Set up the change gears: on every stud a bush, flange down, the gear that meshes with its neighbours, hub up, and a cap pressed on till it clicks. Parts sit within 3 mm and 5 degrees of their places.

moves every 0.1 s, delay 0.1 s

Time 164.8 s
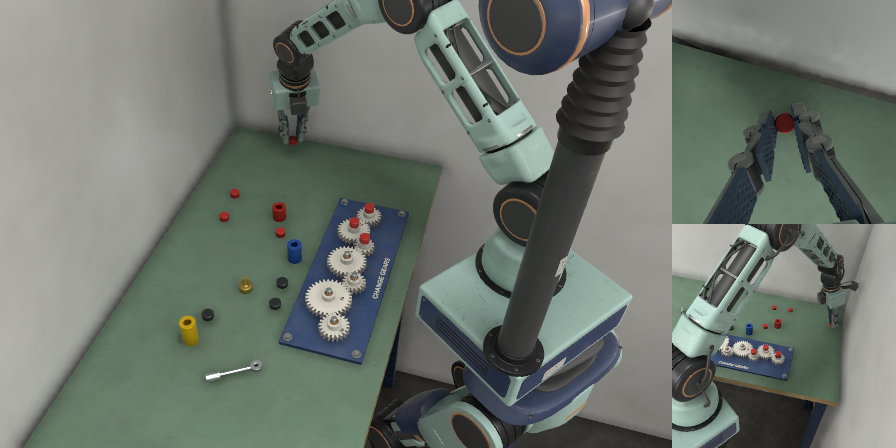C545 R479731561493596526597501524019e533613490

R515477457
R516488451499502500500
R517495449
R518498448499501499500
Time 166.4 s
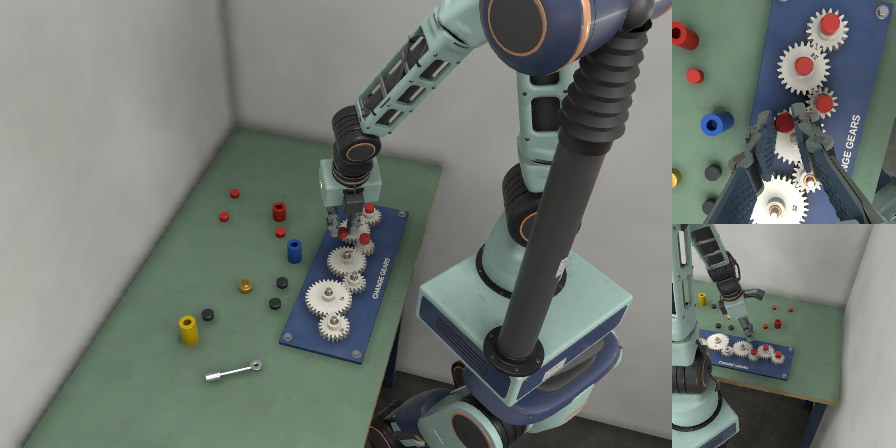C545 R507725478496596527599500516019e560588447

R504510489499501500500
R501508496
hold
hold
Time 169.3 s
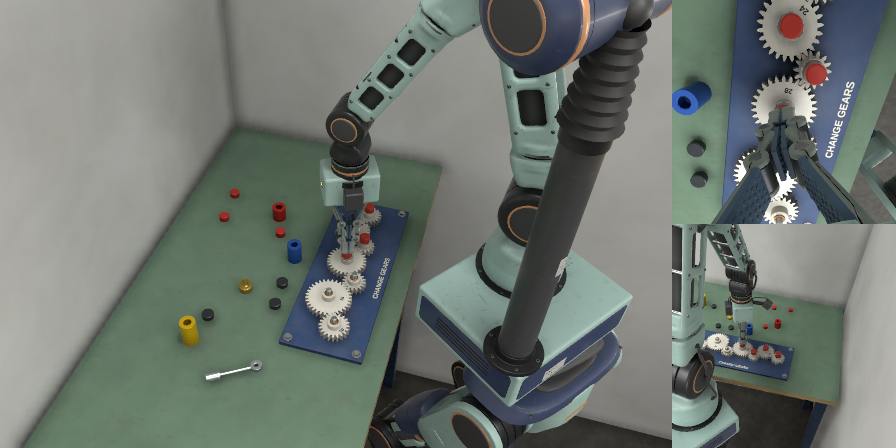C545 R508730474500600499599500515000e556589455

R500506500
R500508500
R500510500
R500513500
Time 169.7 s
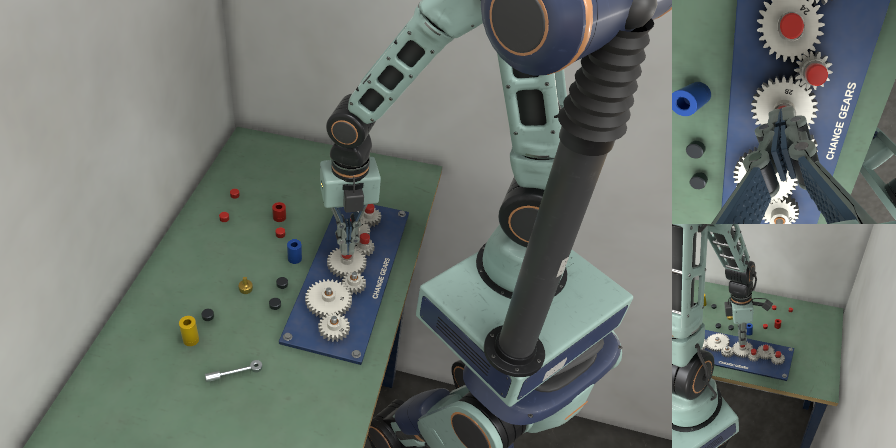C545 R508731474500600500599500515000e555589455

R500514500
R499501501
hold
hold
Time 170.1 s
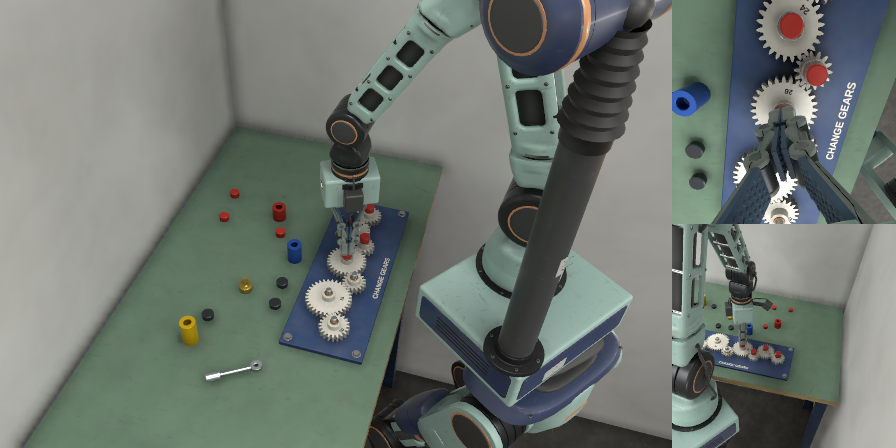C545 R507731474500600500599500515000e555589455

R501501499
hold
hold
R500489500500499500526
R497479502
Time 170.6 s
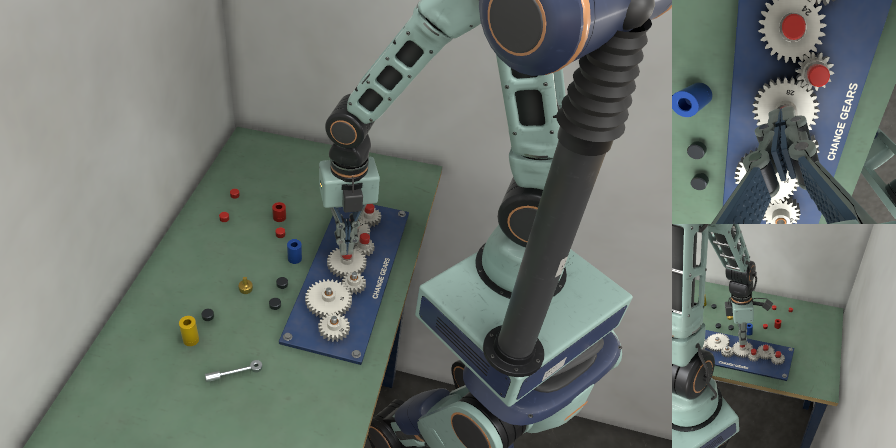C545 R508731474500600500599500515000e555590455

R483477512500496500500
R469484521500492500500
R459492528500488500500
R456498530500485500500
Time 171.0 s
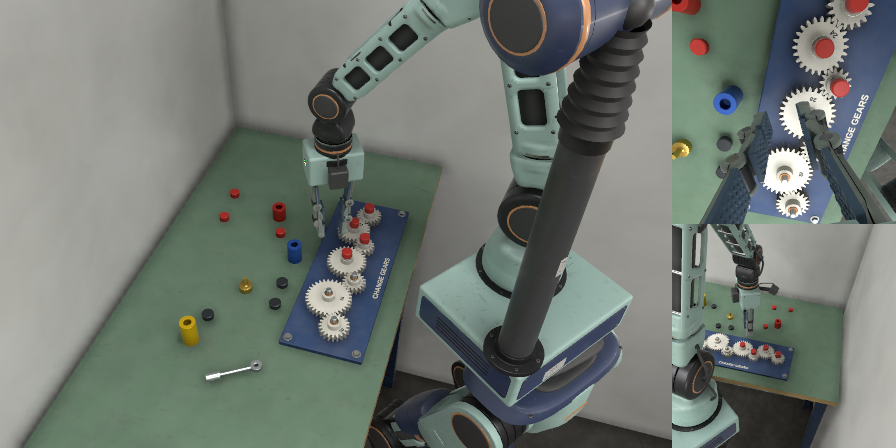C545 R498722480500600500597500523032e556589455

R454501532500483500500
R456504531500483500500
R465510524500485501500
R476515516501487501500
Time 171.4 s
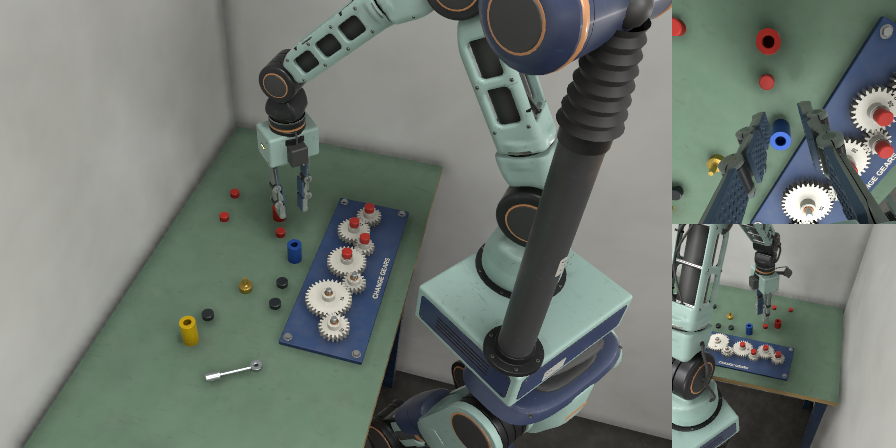C545 R479723494501600499589500547032e542596465

R487514508501492501500
R495509502501497501500
R500505500
R501502500
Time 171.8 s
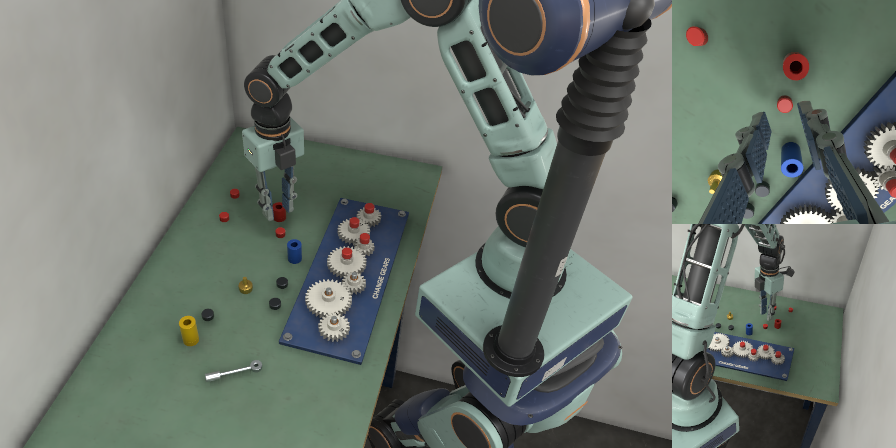C545 R474728497500600500583500555032e535601470

hold
hold
R500508500
R499517500499500500500
R499525500
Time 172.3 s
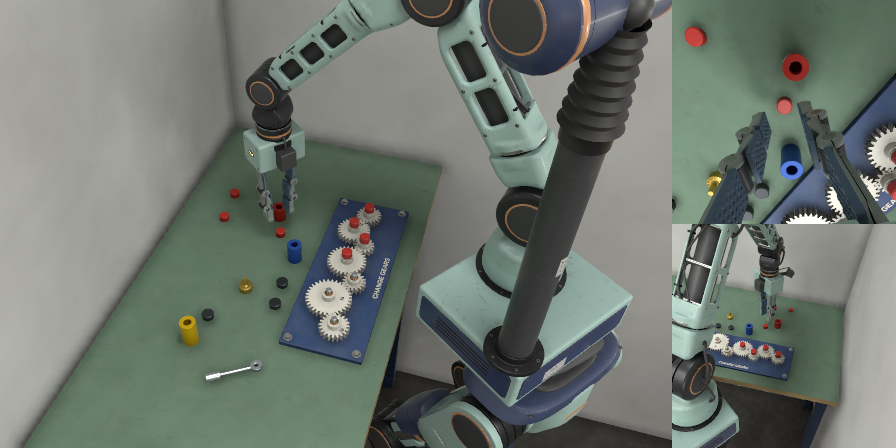C545 R474731497500600500583500555032e533603471

R500528500
R501523500
R500515500
R500507500
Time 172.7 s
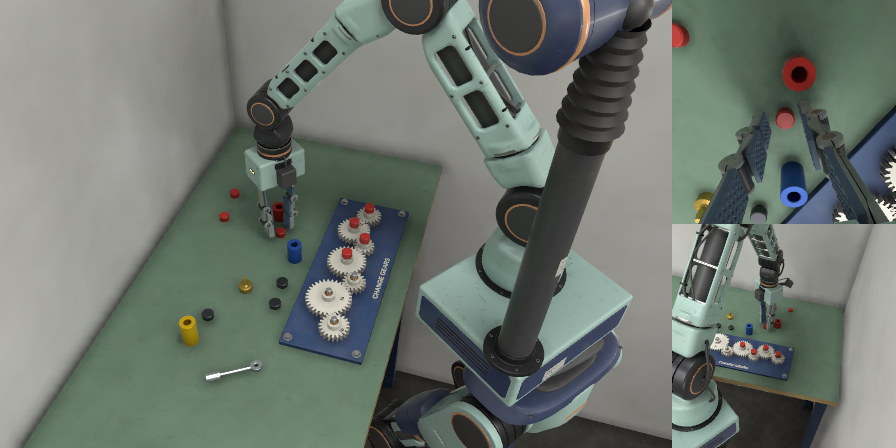C545 R474741497500600499583501555032e529607474

hold
hold
R500499500500500500468
hold
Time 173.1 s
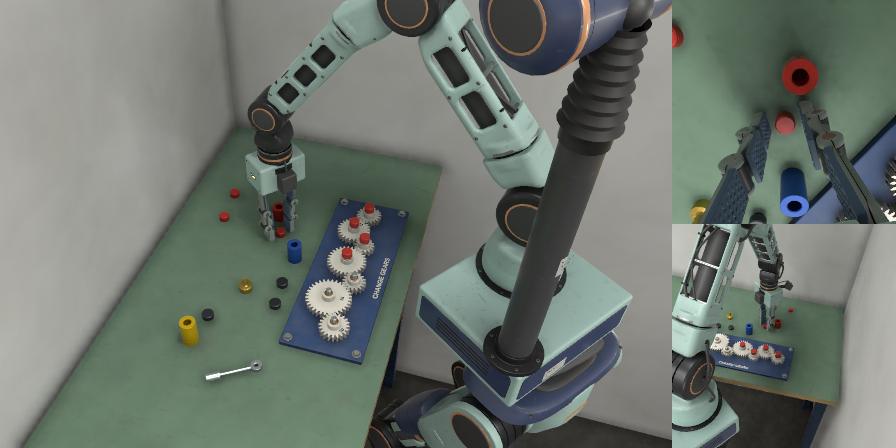C545 R474742497500600499583501555032e528607474

R500500500
hold
hold
hold
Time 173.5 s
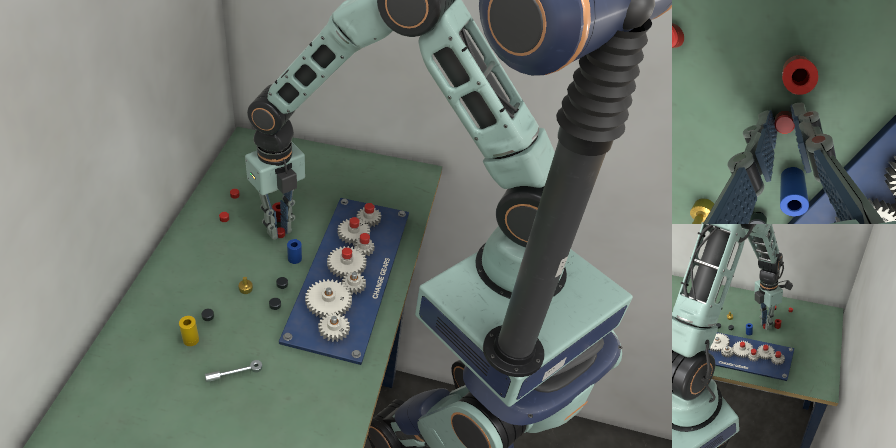C545 R474742497500600499583501555019e529607474

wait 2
R500491500
R502479499500499500500
R508469492500497500500
R516466484500493500500
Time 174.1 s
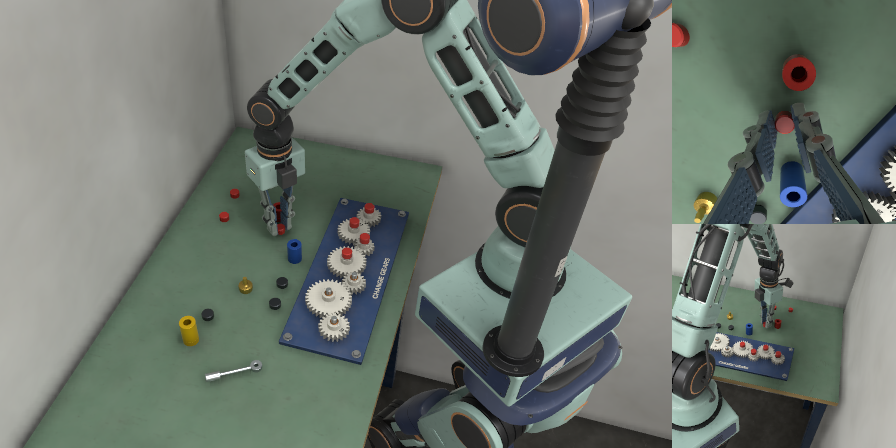C545 R475736496500600499583501556019e534603471

R523472476500488500500
R529482471500485500500
R532490468500483499500
R534495467500482499500
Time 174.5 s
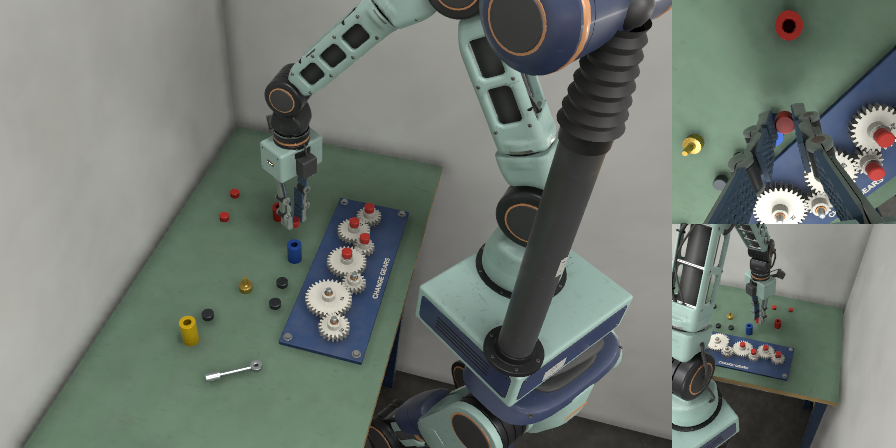C545 R486726485499600500571501571019e547593463

R534498466499482499500
R533500467499482499500
R533501467499482499500
R531503469499482500500
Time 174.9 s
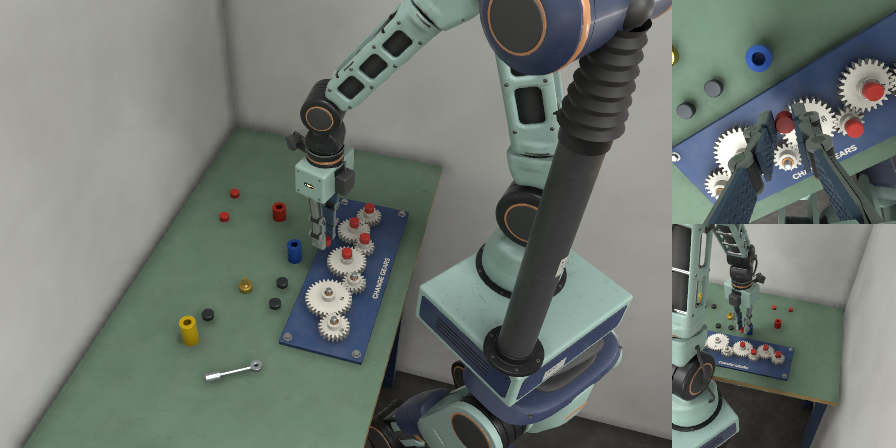C545 R500725471500600500548500587019e558589455

R524506476500485500500
R516509484500489499500
R508509492499493499500
R503507497
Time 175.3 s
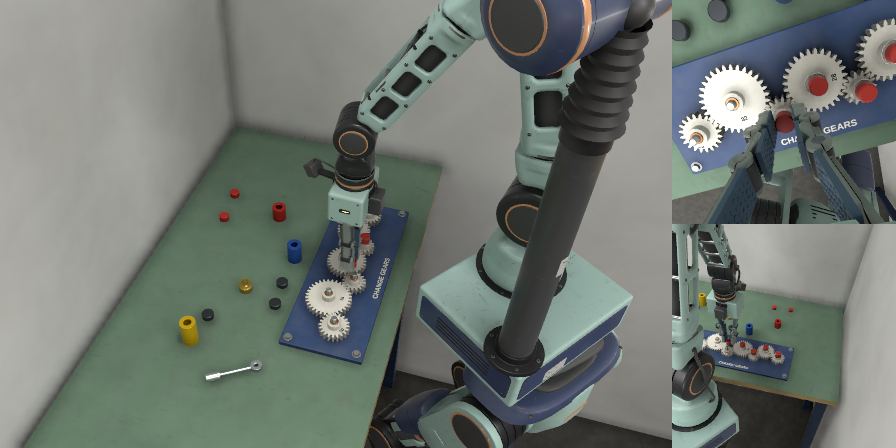C545 R510728461500600500529500596019e562588452

R501504499
R500501500500500500500
R500500500
hold
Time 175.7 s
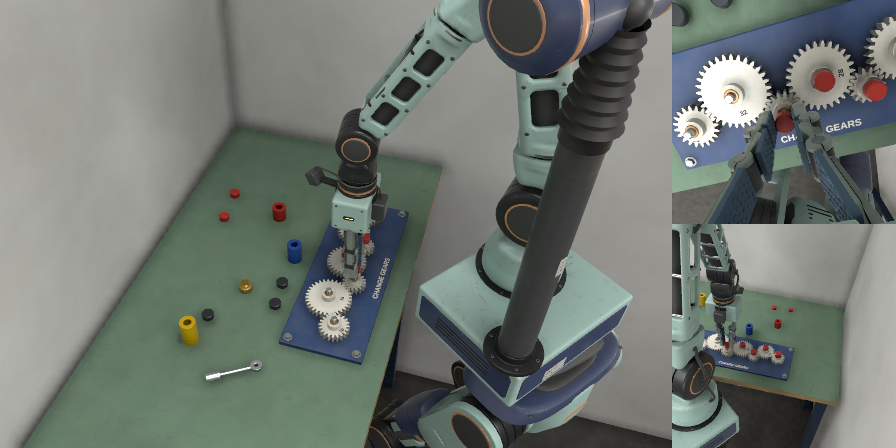C545 R510729461500600499528501596019e561588452

R500501500
R500504500
R500508500500500499500
R500508500
R499506500500500500510
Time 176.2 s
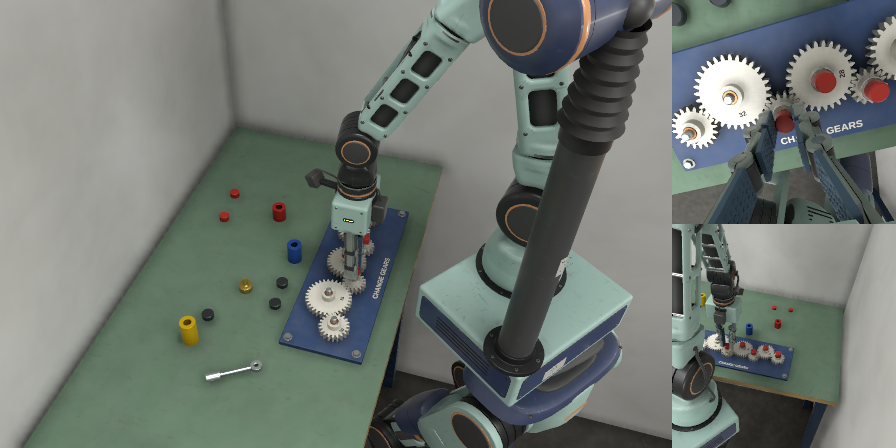C545 R510731461501600499528501596019e558589454

R500504500500500500509
R500502500500500500500
hold
R500498500
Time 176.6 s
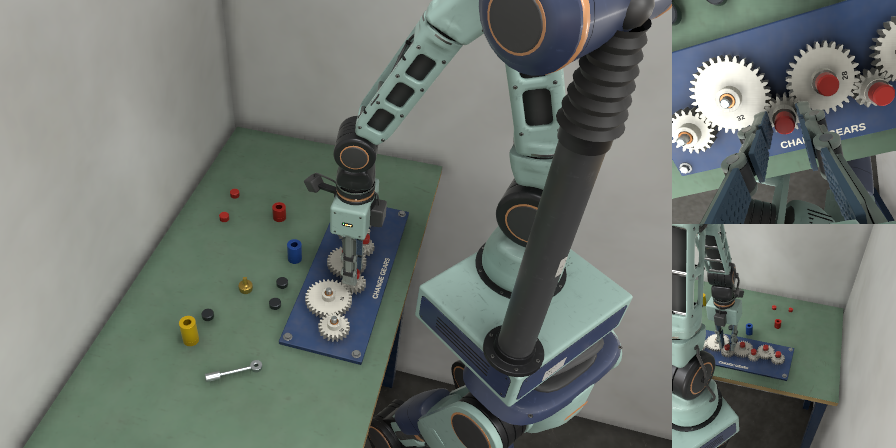C545 R510733461501600499528501596028e557589455

R500491500
R500486500500500500472
R502490499
R503498499501500500500
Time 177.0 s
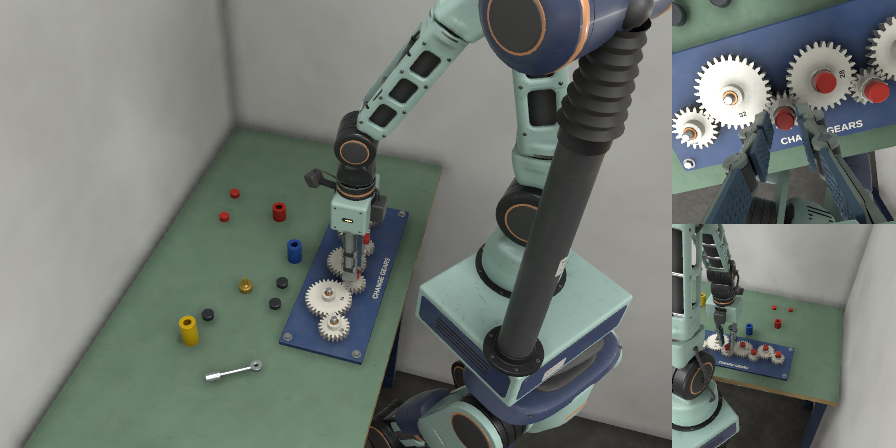C545 R510729461501600499528501596023e560588453

hold
hold
hold
R500501500
R501504500499500500500
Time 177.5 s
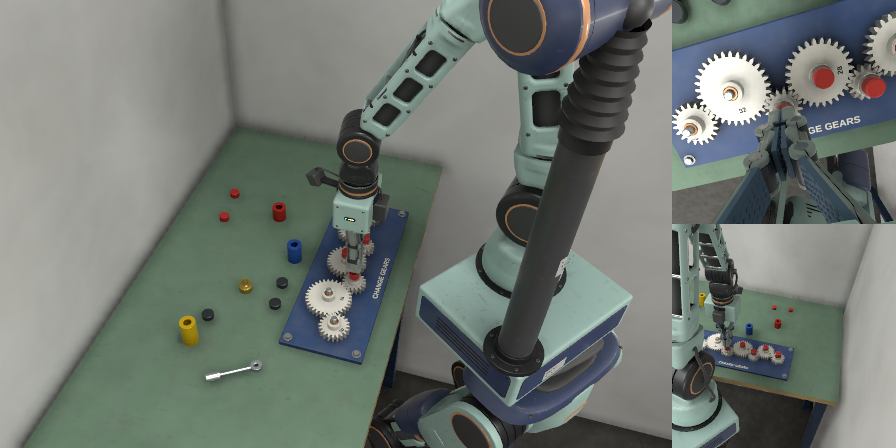C545 R511729461501600500528500596000e561588452

R501506500
R500506500
R500505500
R500506500
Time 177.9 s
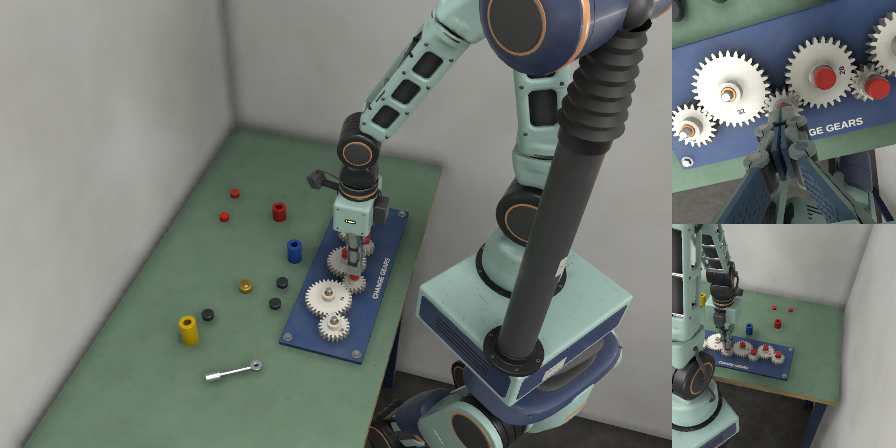C545 R511731461501600499528501596000e560588453

R500508500
R500510500
R500512500500500500500
hold
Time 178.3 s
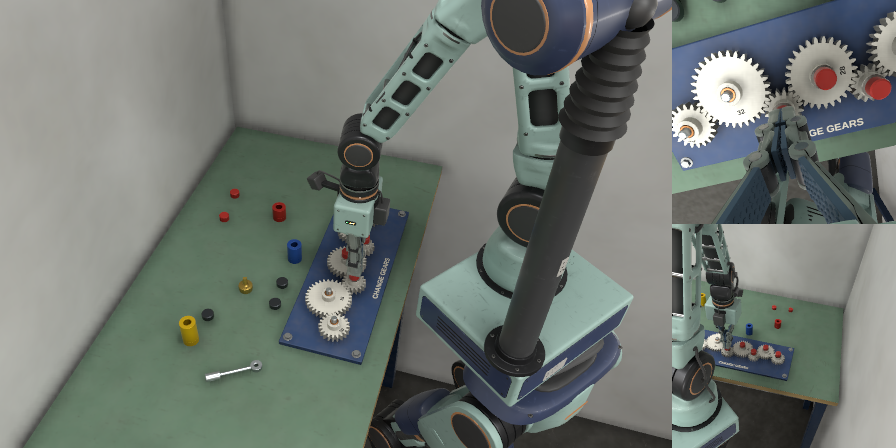C545 R511731461500600499528500596000e559588453

R499501500
hold
R499501500
hold
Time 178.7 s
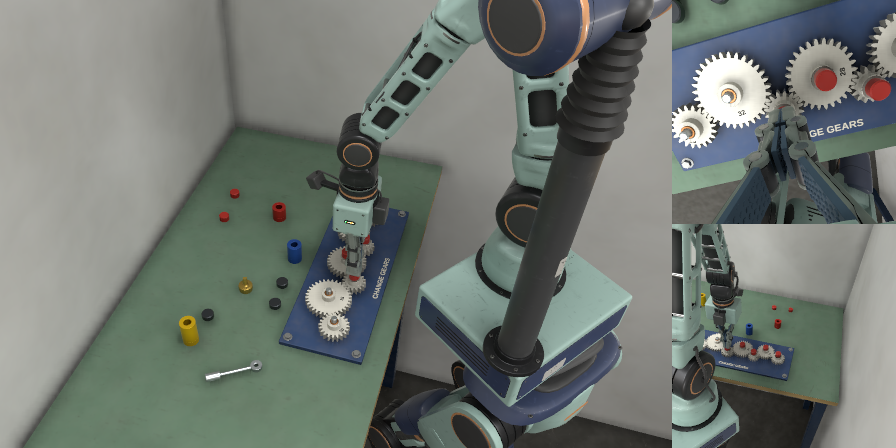C545 R511731461500600499528500596000e559588453

hold
hold
R498493503500500500526
R493485508
R481486519
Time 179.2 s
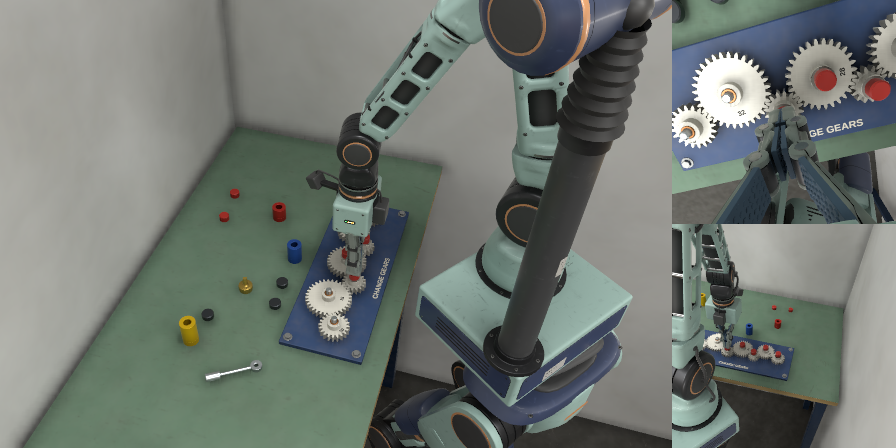C545 R510729462500600500528500596003e561588452

R470492530
R464497537
R462499539
R462500538
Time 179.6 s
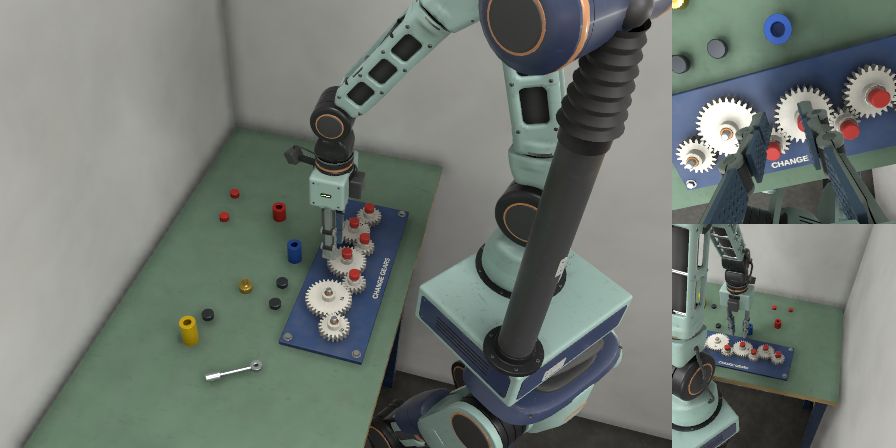C545 R499726473500600499528501596032e555590458

R463501538
R463501538
R462500539
R462500539
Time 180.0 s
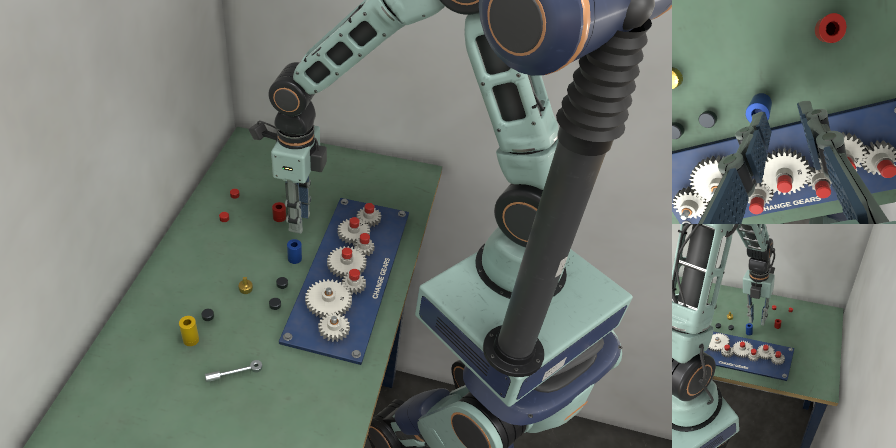C545 R481726492501600499528501596032e541599471

R463500538
R462500538
R462500538
R462501539
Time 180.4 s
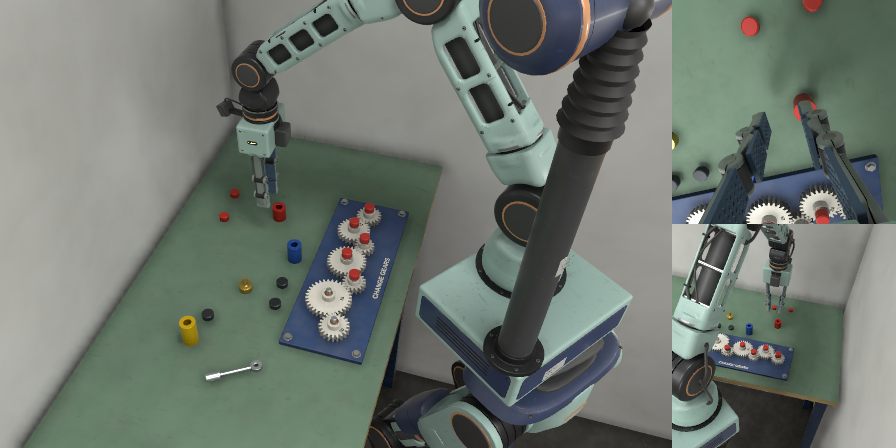C545 R466726506501600498528501596032e533606479

R464501537
R471503530
R479504521
R487505512
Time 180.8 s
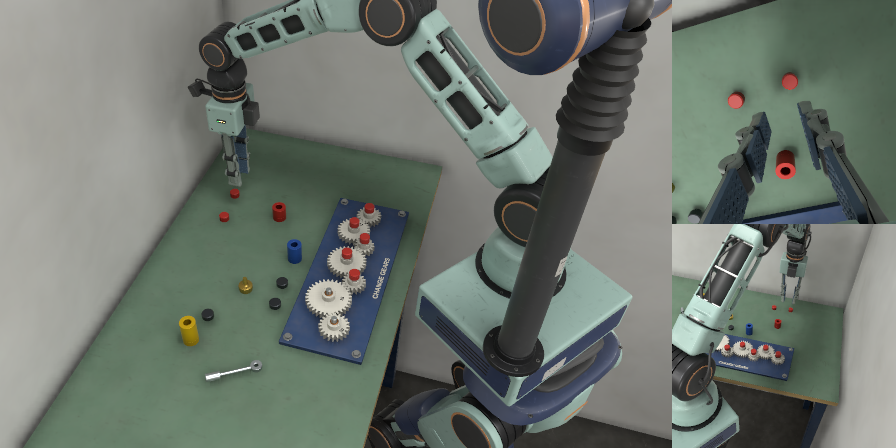C545 R451726522501600498528501596032e523620487

R493506506
hold
hold
hold
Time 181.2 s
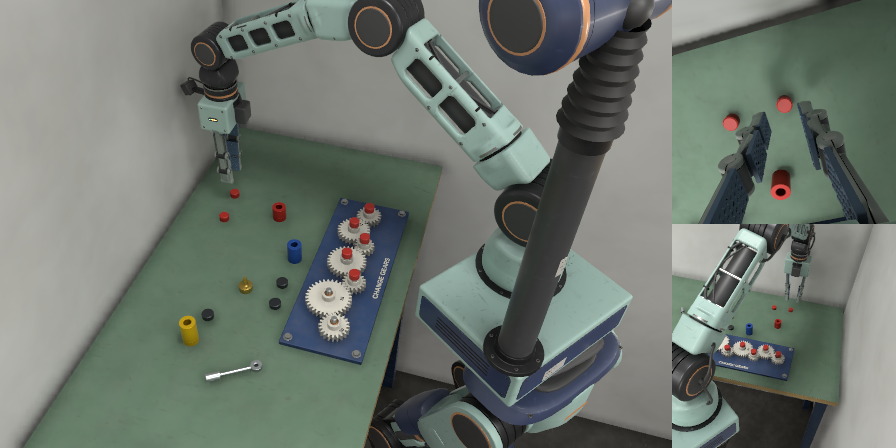C545 R448729526500600499528501596032e520625489

hold
R499508500
R499517500
R500526500
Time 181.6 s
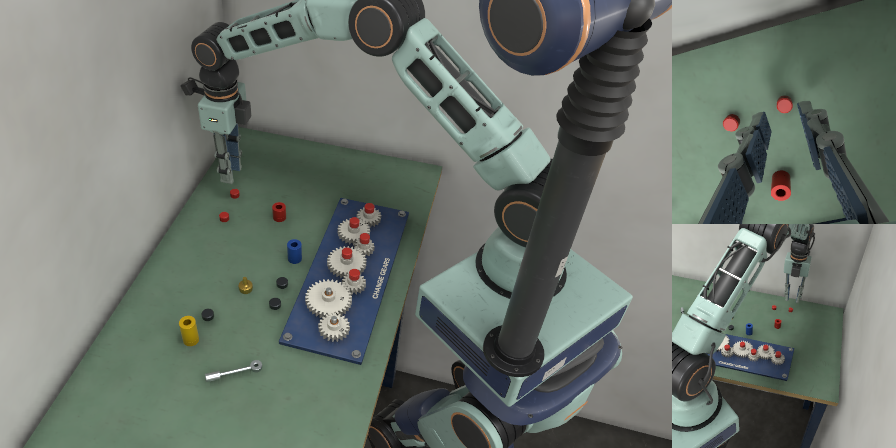C545 R448729526500600499528501596032e520625489

R500530500
R500524500
R500515500
R500506500
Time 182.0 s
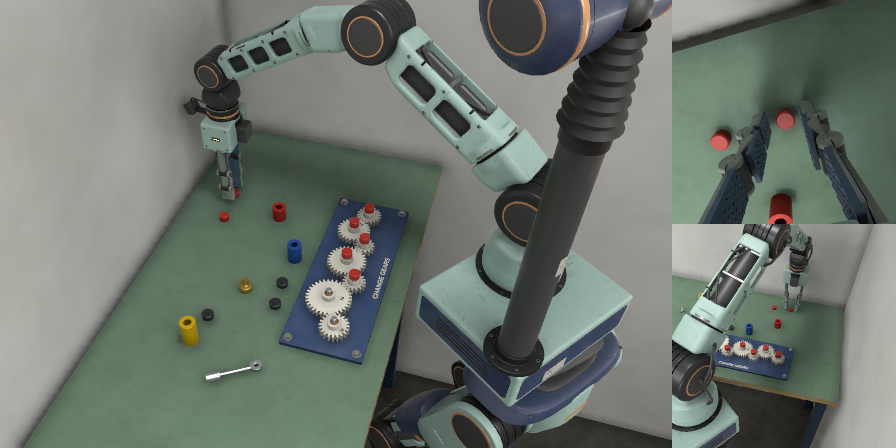C545 R447741526500600499528501596032e517630491

hold
hold
R500500500501501500468
hold
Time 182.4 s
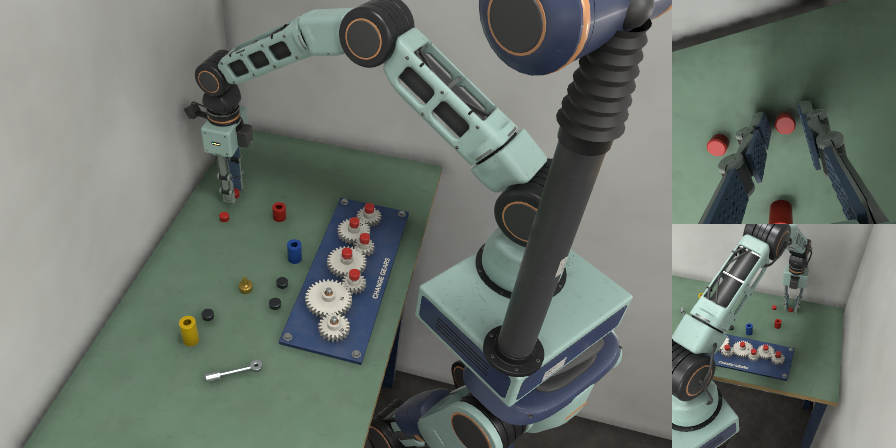C545 R448742526500600499529501596032e517630491

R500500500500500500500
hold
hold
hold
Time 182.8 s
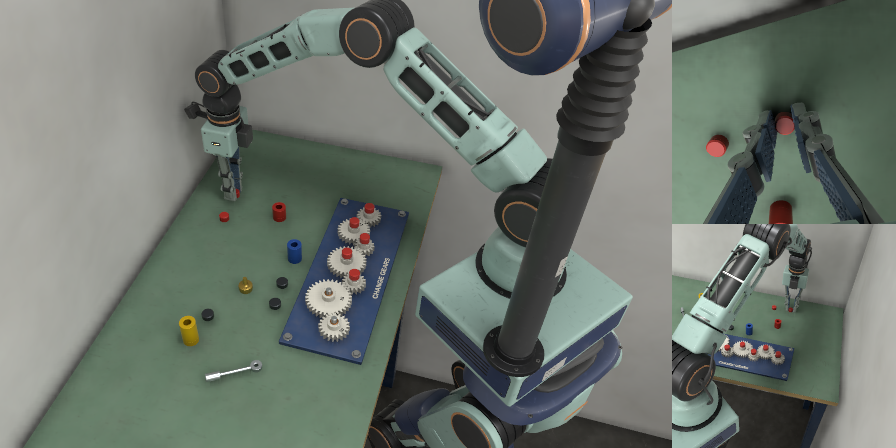C545 R447742526500600499529501596019e517630491

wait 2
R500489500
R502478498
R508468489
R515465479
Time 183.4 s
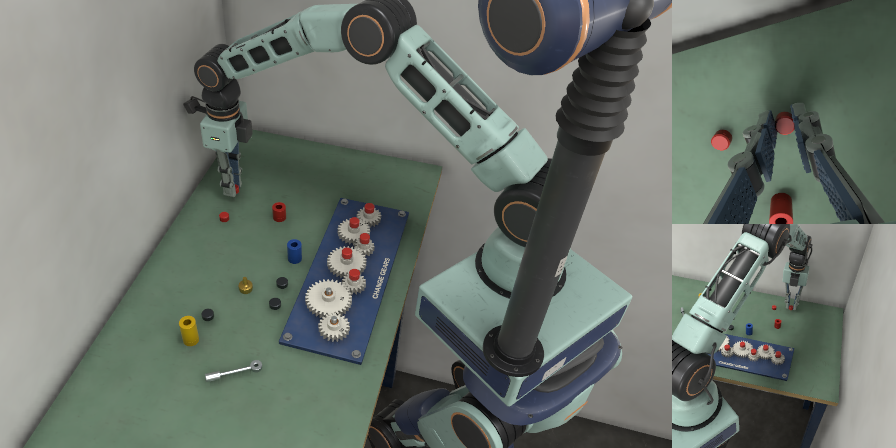C545 R448736525500600500529501596019e520624489

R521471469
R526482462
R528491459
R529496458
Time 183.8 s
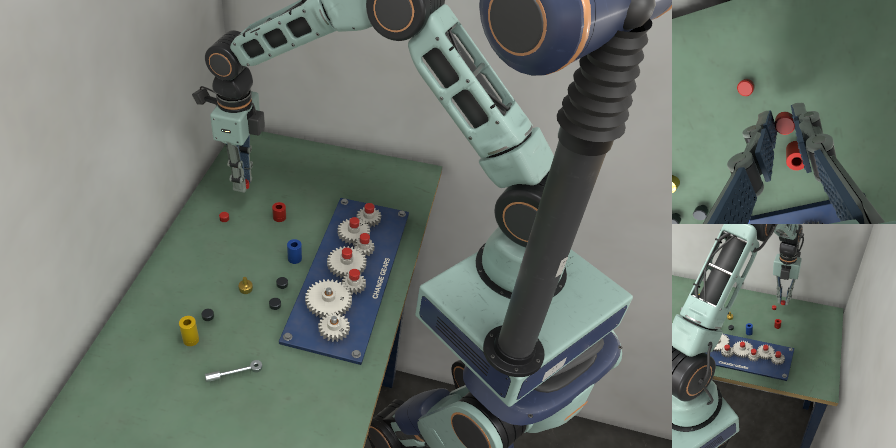C545 R458725511499600500529500596020e529609479

R529499457
R529500457
R530500457
R529500458
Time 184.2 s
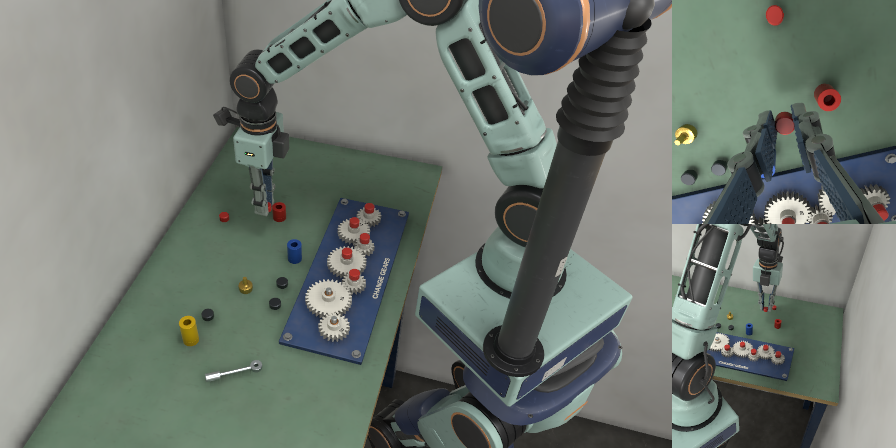C545 R469725494499600500529500596019e536601472

R529500458
R529500458
R529500458
R529500458
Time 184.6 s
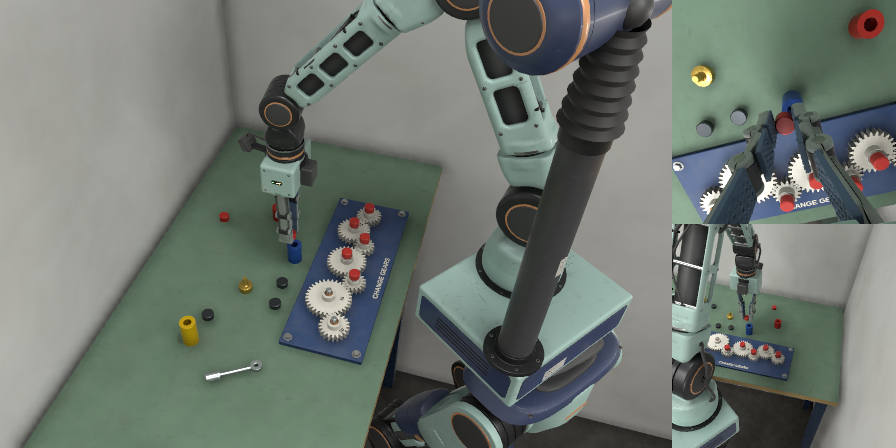C545 R484725473500600500529500596019e547593459

R528501459
R527503460
R522506469
R514508480
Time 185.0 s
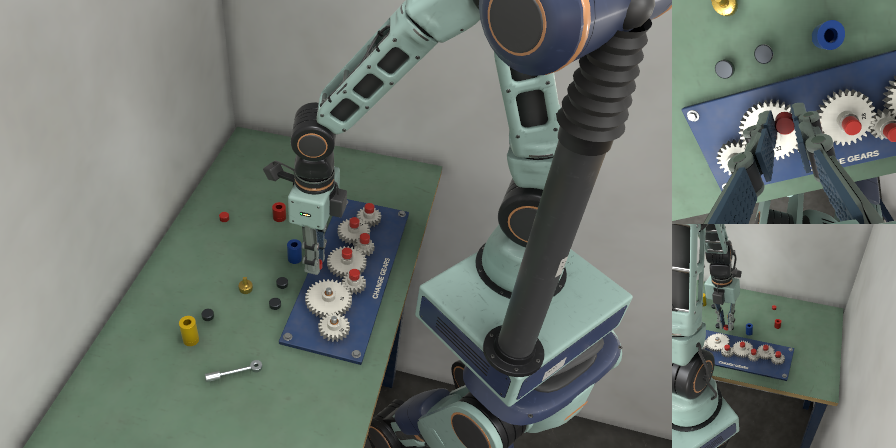C545 R495725457500600501529500596019e553590453

R507509489
R503508495
hold
hold
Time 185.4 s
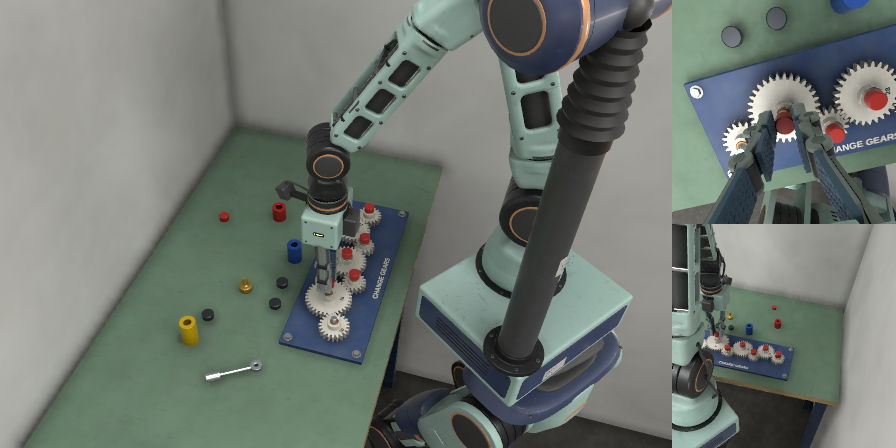C545 R499729451500600500529500596019e553590452

hold
hold
R499505500
R499509500
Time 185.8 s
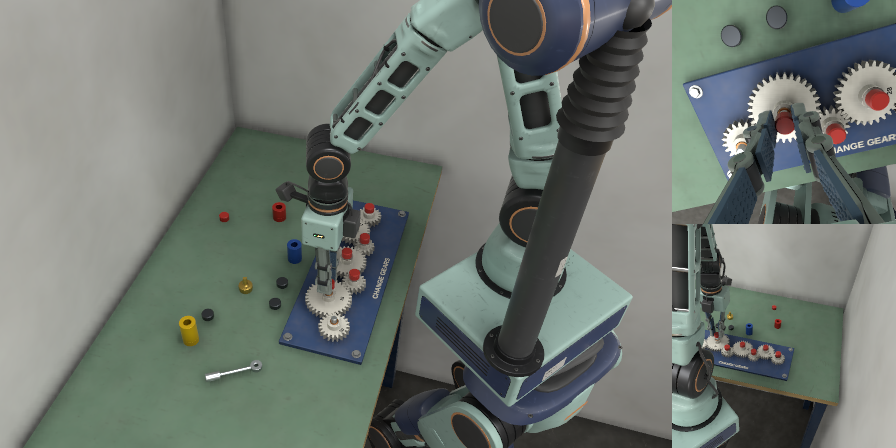C545 R499729452500600500529500596019e553590452

R500509500
R500506500500500500510
R500504501500500500509
hold
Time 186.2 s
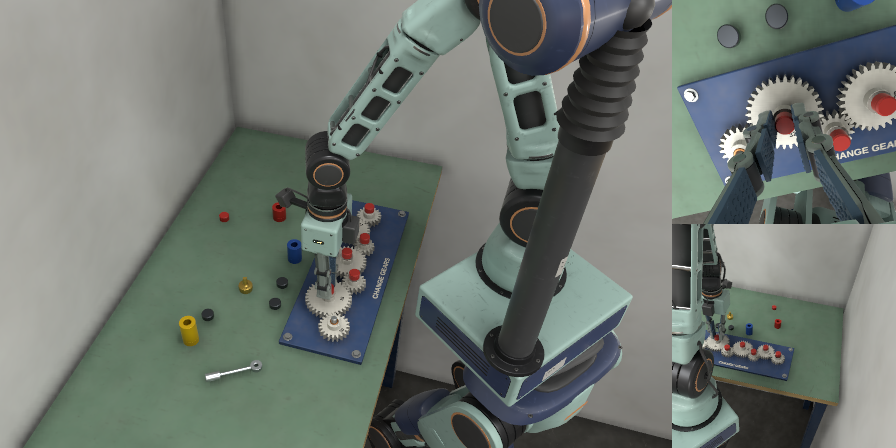C545 R499733452500600500529500596026e549591453

R500500500
R500498499
R500491500
R500485500500500501472
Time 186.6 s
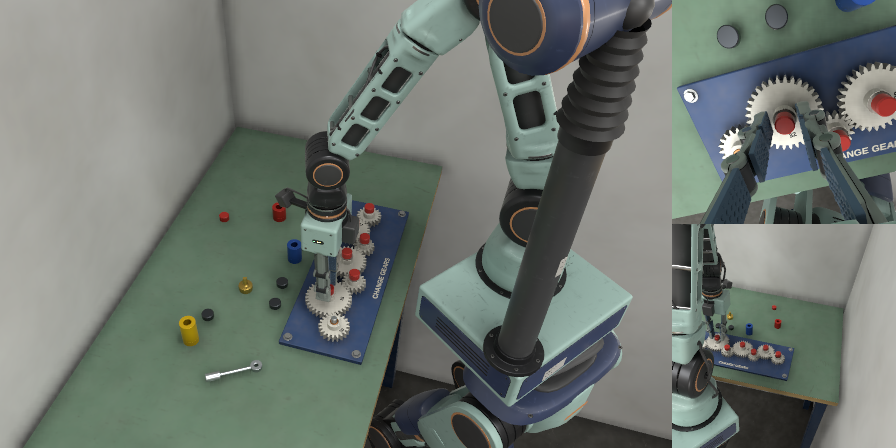C545 R499732451501600500529500596028e549591453

R502489499
R504497499
hold
R500501500
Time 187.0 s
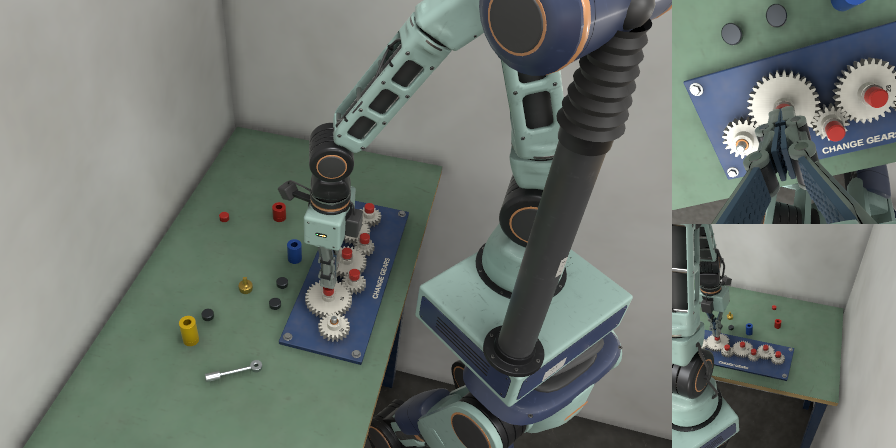C545 R499729451500600500529500596000e554589452

hold
hold
hold
R500501500500500499500
R500504500
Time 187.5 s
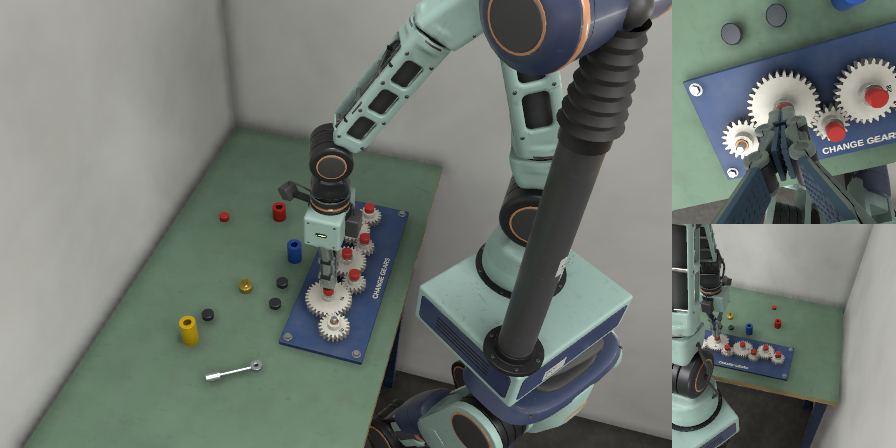C545 R499729451500600500529500596000e553590452

R500506500
R500506500
R500505500
R500506500
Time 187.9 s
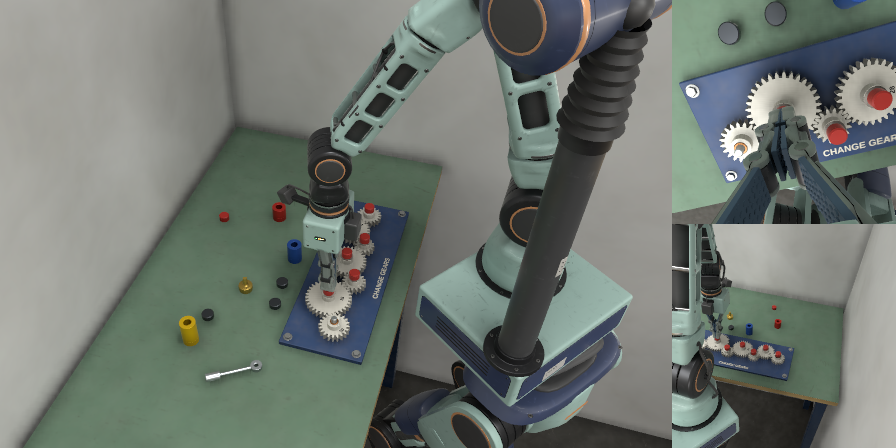C545 R499731451500600500529500596000e552590452

R500509500
R500511500
R500513500
R500513499
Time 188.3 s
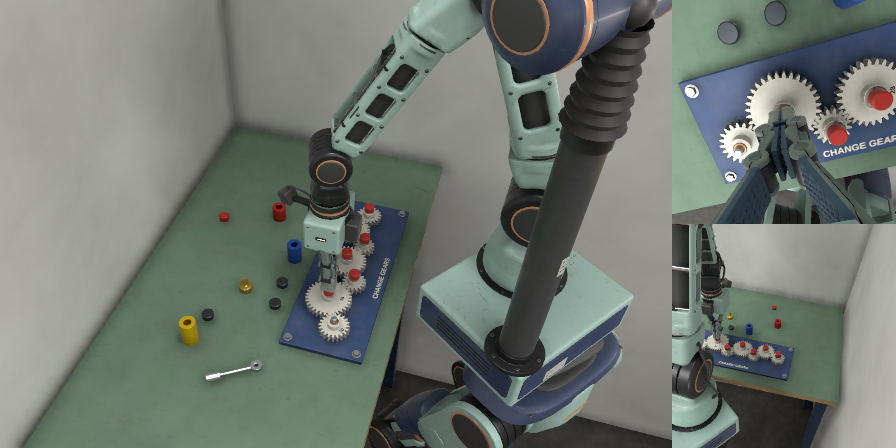C545 R500731451500600500529500596000e551590453

R499501500
hold
hold
hold
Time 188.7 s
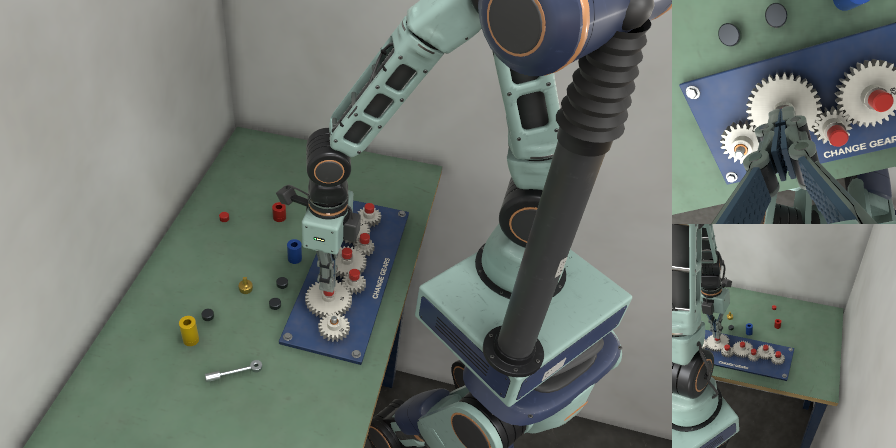C545 R499731451500600500529500596000e551590453

hold
hold
R498493502500500500526
R493485507
R481486519
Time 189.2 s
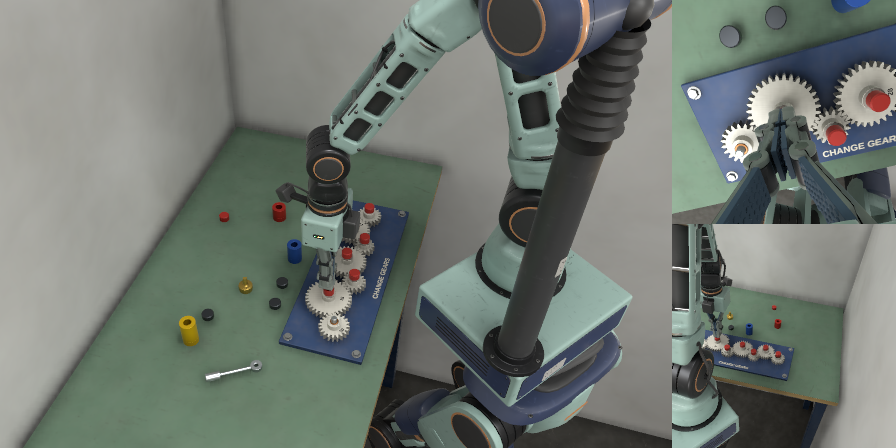C545 R498729452500600500529500596001e552590452

R470492531
R464497537
R463499538
R463500539500500500500
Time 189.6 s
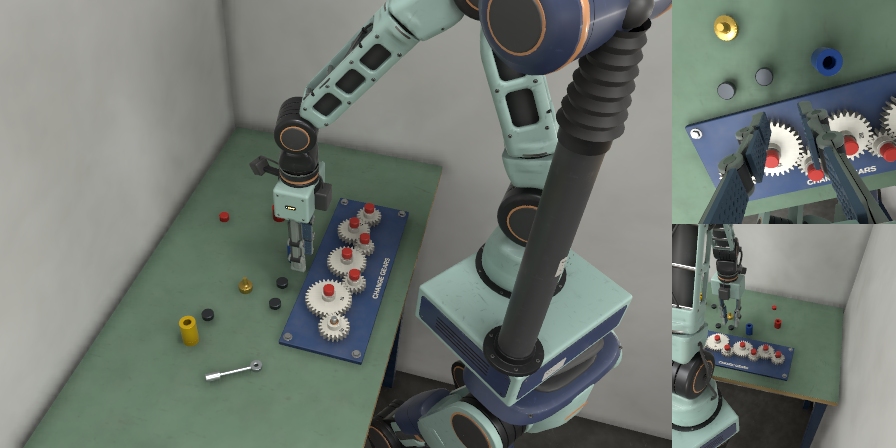C545 R483726467501600499529500596032e545594460

R462500539
R462500538
R462500538
R463501539
